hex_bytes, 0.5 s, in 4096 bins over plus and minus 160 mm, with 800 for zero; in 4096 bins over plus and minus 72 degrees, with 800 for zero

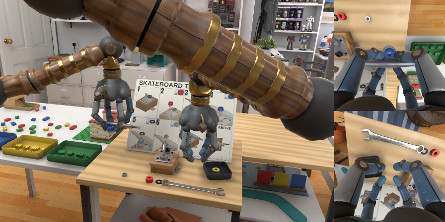R 109 457 852, 0 100 0, -70 0 72, 36, tips 0 -28 179, 28 0 179, 0 28 179, -28 0 179. L -187 405 973, 0 100 0, -86 0 -52, 40, tips 0 30 179, 31 -1 178, 0 -30 179, -29 0 179. Base. Camera 543, 1 34 94, 100 -2 0

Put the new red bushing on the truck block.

C65AB66A77FF802945D0D800800800800800800800800800800800800800800800800800800DE7800800800800800800800800800800800800800800800
